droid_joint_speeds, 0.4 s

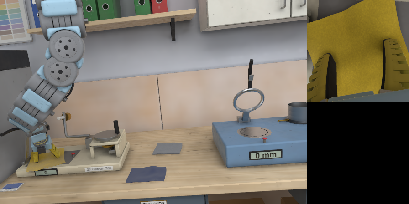R joints -116 1 -23 18 -53 -17 12, -313 329 50, -24 44 -86, 88 47 0, 77. Torso joints 529. Base. Camera 507 -645 517, -24 95 -21, 97 22 -11

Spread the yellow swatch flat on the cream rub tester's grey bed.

[-0.01, 0.00, -0.01, 0.01, 0.00, 0.00, -0.02, 0.37, 0.000, 0.000, 0.000, 0.000]
